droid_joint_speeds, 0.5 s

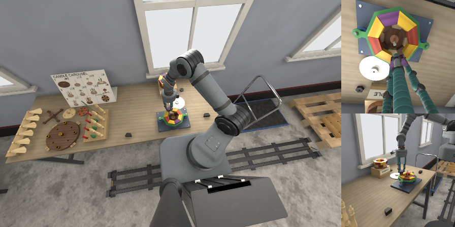R joints 53 -87 58 97 -8 29 154, 476 95 131, -1 -1 -100, -81 59 0, 40. Torso joints 903. Base. Camera 3 160 937, 46 -7 -89, -16 -99 0

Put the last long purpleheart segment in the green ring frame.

[-0.02, 0.01, 0.03, -0.02, 0.01, 0.00, 0.04, 0.76, 0.000, 0.000, 0.000, 0.000]
